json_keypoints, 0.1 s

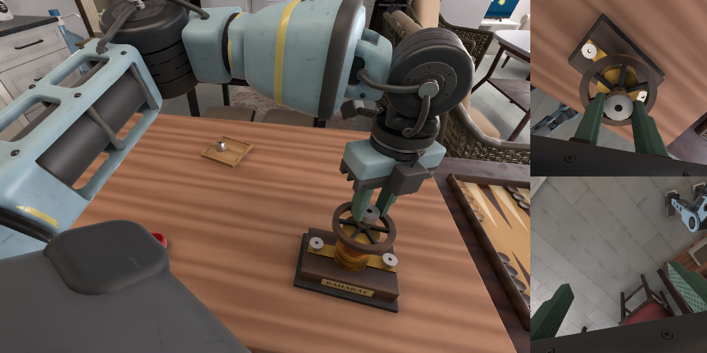R 14 -527 1052, 0 0 -100, 0 100 0, 110. L 489 93 989, 1 -1 -100, 80 -60 1, 31. Base. Head 40 42. Camera 188 53 1290, 57 47 -67, 64 -77 0
{"right": {"points": [14.0, -526.4, 1172.2, 14.0, -591.7, 1052.3, 13.9, -461.7, 1052.0]}, "left": {"points": [488.6, 93.7, 1109.4, 509.7, 77.5, 989.7, 469.1, 107.7, 989.1]}, "base": [0.0, 0.0, 0.000], "head": [0.692, 0.734]}

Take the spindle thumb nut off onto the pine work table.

{"right": {"points": [14.0, -526.4, 1172.2, 13.9, -591.7, 1052.4, 13.8, -461.7, 1052.0]}, "left": {"points": [488.7, 93.6, 1116.4, 497.4, 86.6, 996.5, 481.4, 98.6, 996.3]}, "head": [0.690, 0.734]}
